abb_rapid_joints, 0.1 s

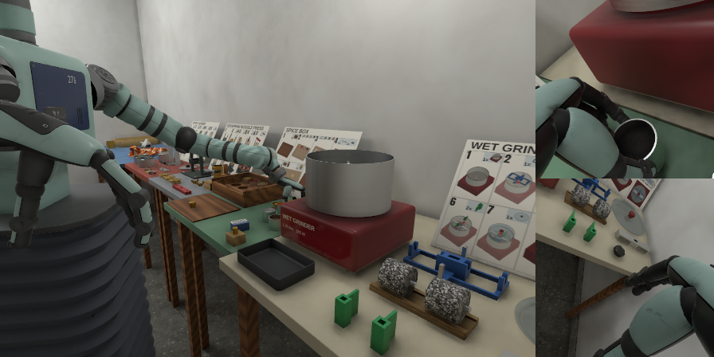R joints 31 140 -58 138 83 -14 46, 310 -429 261, 0 0 -100, 100 0 0, 81, tips 13 -10 103, 18 89 104, 3 90 105. L joints 46 36 -42 63 68 -46 44, 621 191 38, -1 -37 -93, -100 0 1, 27, tips 13 -11 104, 13 -65 105, 5 -37 61. Torso joints 302. Base. Camera 445 -671 364, 10 97 -24, 99 -10 -2
T_ROB_R: MoveAbsJ [30.6,139.8,-57.7,138.0,83.2,-13.5,45.7], vmax, fine, tool0;
T_ROB_R: g_MoveTo 80.6;
T_ROB_R: Set_thumb [12.6,-10.3,103.3];
T_ROB_R: Set_index [17.8,89.0,104.3];
T_ROB_R: Set_middle [3.4,89.6,105.3];
T_ROB_L: MoveAbsJ [46.3,35.8,-42.5,63.3,68.2,-46.3,43.8], vmax, fine, tool0;
T_ROB_L: g_MoveTo 27.1;
T_ROB_L: Set_thumb [12.9,-11.5,104.4];
T_ROB_L: Set_index [12.9,-65.3,105.1];
T_ROB_L: Set_middle [5.5,-37.0,61.3];
Set_torso [301.8];
Set_base [0.0,0.0,0.0];

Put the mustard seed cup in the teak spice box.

T_ROB_L: g_MoveTo 12.3;
T_ROB_L: Set_thumb [12.9,-10.5,104.4];
T_ROB_L: Set_index [12.7,-65.1,105.3];
T_ROB_L: Set_middle [5.5,-37.0,62.9];
